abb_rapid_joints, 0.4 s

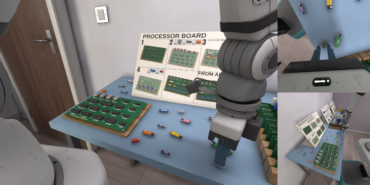R joints 60 31 129 -1 20 -118, 258 -344 38, -1 0 -100, 86 -51 -1, 23. Torso joints 485. Base. Camera -12 -221 324, 88 20 -44, 19 -98 -6
MoveAbsJ [60.0,31.2,129.4,-0.7,19.8,-118.4], vmax, fine, tool0;
g_MoveTo 23.1;
Set_torso [484.7];
Set_base [0.0,0.0,0.0];

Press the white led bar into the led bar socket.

MoveAbsJ [59.8,33.9,129.1,-0.8,17.3,-116.7], vmax, fine, tool0;
